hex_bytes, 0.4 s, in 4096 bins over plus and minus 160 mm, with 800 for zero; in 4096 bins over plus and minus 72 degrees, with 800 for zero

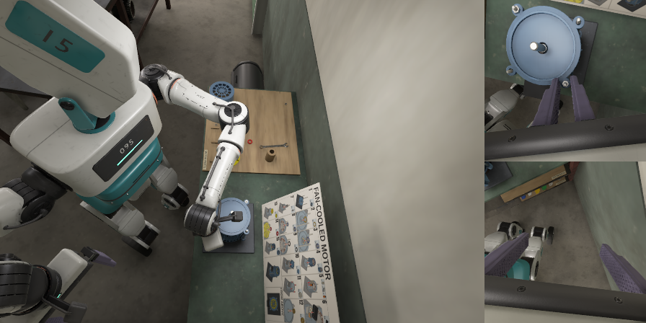R -285 662 7, 0 100 0, -52 0 -86, 128. L -8 841 185, 13 98 12, 34 8 -94, 19. Base. Camera 1019, 8 88 46, 100 -9 0

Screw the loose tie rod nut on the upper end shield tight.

8008008008008008000008088057FB8087FA681F14800800800
